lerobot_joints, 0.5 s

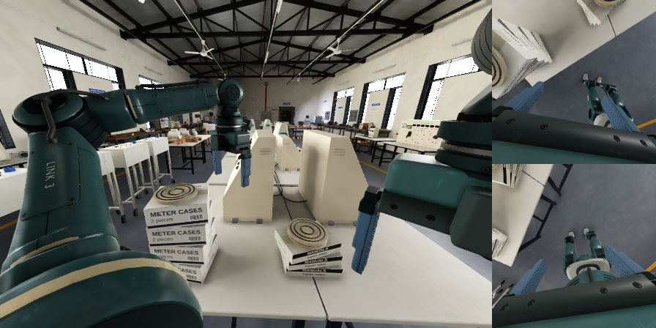R joints 130 11 -82 98 131 -98 93, 287 28 524, 0 0 -100, 0 -100 0, 110. L joints 1 125 17 99 128 -100 17, 350 410 518, 0 0 -100, 0 -100 0, 110. Torso joints 485. Camera 93 69 679, 65 70 -29, 73 -68 0
{"right_j1.pos": 129.5, "right_j2.pos": 10.9, "right_j3.pos": -82.1, "right_j4.pos": 98.0, "right_j5.pos": 131.0, "right_j6.pos": -97.8, "right_j7.pos": 92.7, "right_grip.pos": 100, "left_j1.pos": 1.5, "left_j2.pos": 125.1, "left_j3.pos": 16.6, "left_j4.pos": 98.5, "left_j5.pos": 128.0, "left_j6.pos": -99.8, "left_j7.pos": 16.8, "left_grip.pos": 100, "t1.pos": 484.7}

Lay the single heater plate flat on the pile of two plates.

{"right_j1.pos": 129.6, "right_j2.pos": 10.8, "right_j3.pos": -82.1, "right_j4.pos": 97.9, "right_j5.pos": 131.1, "right_j6.pos": -97.8, "right_j7.pos": 92.8, "right_grip.pos": 100, "left_j1.pos": 11.8, "left_j2.pos": 118.6, "left_j3.pos": 10.7, "left_j4.pos": 100.0, "left_j5.pos": 125.3, "left_j6.pos": -102.4, "left_j7.pos": 20.1, "left_grip.pos": 100, "t1.pos": 484.6}
